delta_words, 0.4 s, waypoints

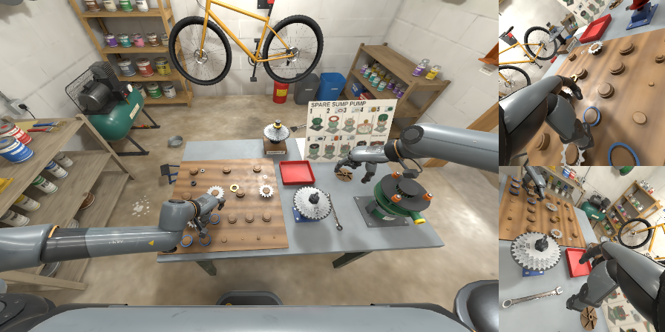R 357 498 377, 1 100 0, -80 1 61, 50, tips 16 1 124, 28 91 125, 6 44 75, -13 40 66. L -141 654 294, -1 100 1, -49 0 -87, 30, tips 17 -14 109, 27 -78 110, 6 -44 75, -13 -40 67. Base. Head 0 50. Camera 706, 0 77 64, 100 0 0

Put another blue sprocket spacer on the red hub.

R right 0 close 1t500501500i500500500m500500500r500500500 L down 34 away 1 tipaway 0 open 1t500500500i500500500m500500500r500500500 B500500500 E500500
